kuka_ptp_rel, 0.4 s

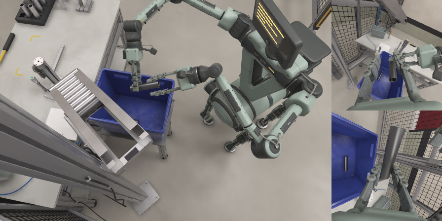R joints 119 57 -102 83 -51 64 -114, 661 -222 1066, 41 62 -67, 50 46 73, 29. L joints 100 16 -66 100 -129 74 85, 625 -133 1159, 78 -48 -39, -28 -84 47, 39. Torso joints 282. Camera 818 284 2049, -18 -32 -93, -82 56 -3

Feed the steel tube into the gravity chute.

R: PTP_REL {A1 -0.95, A2 1.50, A3 2.14, A4 2.71, A5 2.13, A6 -3.73, A7 0.26}
R: GRIP(0.0)
L: PTP_REL {A1 -3.72, A2 0.71, A3 0.72, A4 1.52, A5 0.04, A6 -2.98, A7 1.98}
